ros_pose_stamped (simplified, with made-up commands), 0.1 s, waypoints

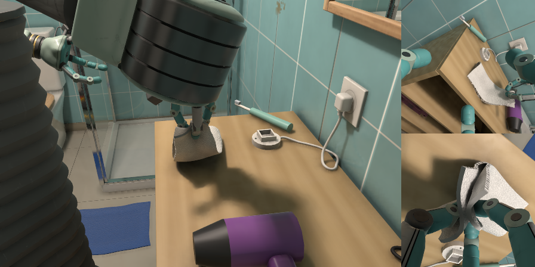R 346 -376 945, 8 7 -99, 68 73 10, 7, tips 0 -8 147, 9 6 147, -10 11 146. L 398 -10 1006, 64 -70 -33, 22 -25 94, 89, tips 0 53 147, 46 -26 147, -45 -27 147. Camera -109 -752 1288, 67 53 -51, 61 -79 -2
right_pose: {position: {x: 0.3459, y: -0.3763, z: 0.9453}, orientation: {x: 0.365, y: 0.930, z: 0.047, w: 0.022}}
right_gripper: {position: 0.0068}
right_thumb: {thumb_x: 0.0000, thumb_y: -0.0085, thumb_z: 0.1466}
right_index: {index_x: 0.0094, index_y: 0.0061, index_z: 0.1466}
right_middle: {middle_x: -0.0098, middle_y: 0.0108, middle_z: 0.1459}
left_pose: {position: {x: 0.3980, y: -0.0103, z: 1.0055}, orientation: {x: 0.761, y: 0.292, z: 0.210, w: 0.541}}
left_gripper: {position: 0.0894}
left_thumb: {thumb_x: 0.0000, thumb_y: 0.0530, thumb_z: 0.1467}
left_index: {index_x: 0.0456, index_y: -0.0263, index_z: 0.1466}
left_middle: {middle_x: -0.0453, middle_y: -0.0265, middle_z: 0.1466}

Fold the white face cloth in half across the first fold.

right_pose: {position: {x: 0.3259, y: -0.3961, z: 0.9398}, orientation: {x: 0.373, y: 0.926, z: 0.047, w: 0.022}}
right_gripper: {position: 0.0420}
right_thumb: {thumb_x: 0.0000, thumb_y: 0.0252, thumb_z: 0.1208}
right_index: {index_x: -0.0281, index_y: -0.0168, index_z: 0.1079}
right_middle: {middle_x: 0.0249, middle_y: -0.0149, middle_z: 0.1101}
left_pose: {position: {x: 0.3980, y: -0.0102, z: 1.0055}, orientation: {x: 0.760, y: 0.292, z: 0.210, w: 0.541}}
left_gripper: {position: 0.0897}
left_thumb: {thumb_x: 0.0000, thumb_y: 0.0527, thumb_z: 0.1466}
left_index: {index_x: 0.0459, index_y: -0.0266, index_z: 0.1466}
left_middle: {middle_x: -0.0456, middle_y: -0.0270, middle_z: 0.1465}
